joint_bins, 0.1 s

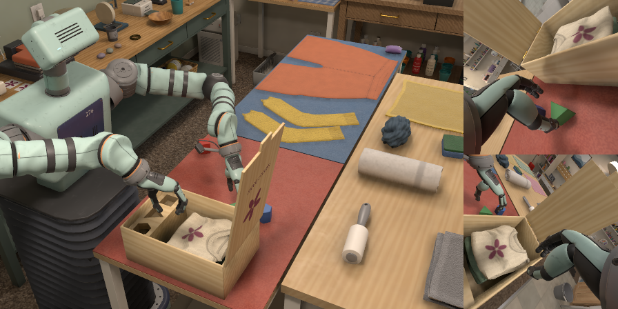R joints 131 77 -111 116 102 -51 59, 518 -166 223, 5 2 -100, 91 41 5, 30, tips 12 18 104, 18 60 105, 3 61 105. L joints 71 52 -54 103 82 -73 50, 559 93 82, 3 -3 -100, -81 59 -4, 58, tips 13 -4 104, 18 -75 105, 4 -74 105. Torso joints 219. Base. Camera 1074 -869 1004, -39 71 -58, 89 46 -3

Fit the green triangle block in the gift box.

128 128 128 128 128 128 128 95 128 128 128 128 128 128 128 128 128 127 127 128 127 126 129 128 183 128 128 128 128 128 128 128 128 128 128 128 128 128
